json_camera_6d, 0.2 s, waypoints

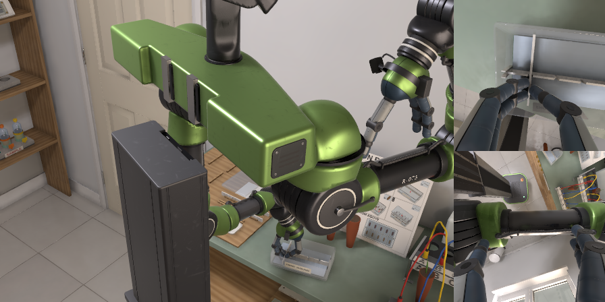R 298 -22 935, 0 84 53, 85 -28 45, 126, tips 0 -75 146, 12 74 147, -12 74 147. L 197 349 1768, -7 82 56, 92 27 -27, 0, tips 0 8 145, 12 -8 146, -12 -8 146. Base. Camera 2128, 0 -84 -54
{"right": {"position": [0.298, -0.022, 0.935], "rotation": [-0.529, -0.453, 0.718, 0.849, -0.284, 0.446], "gripper": 0.126, "thumb": [0.000, -0.075, 0.146], "index": [0.012, 0.074, 0.147], "middle": [-0.012, 0.074, 0.147]}, "left": {"position": [0.197, 0.349, 1.768], "rotation": [0.374, -0.498, 0.782, 0.924, 0.267, -0.273], "gripper": 0.000, "thumb": [0.000, 0.008, 0.145], "index": [0.012, -0.008, 0.146], "middle": [-0.012, -0.008, 0.146]}, "base": [0.000, 0.000, 0.000]}

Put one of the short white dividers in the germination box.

{"right": {"position": [0.299, -0.023, 0.936], "rotation": [-0.529, -0.453, 0.718, 0.849, -0.283, 0.446], "gripper": 0.126, "thumb": [0.000, -0.075, 0.146], "index": [0.012, 0.074, 0.147], "middle": [-0.012, 0.074, 0.147]}, "left": {"position": [0.197, 0.350, 1.768], "rotation": [0.374, -0.498, 0.782, 0.924, 0.267, -0.273], "gripper": 0.000, "thumb": [0.000, 0.006, 0.144], "index": [0.012, -0.006, 0.146], "middle": [-0.012, -0.006, 0.146]}, "base": [0.000, 0.000, 0.000]}
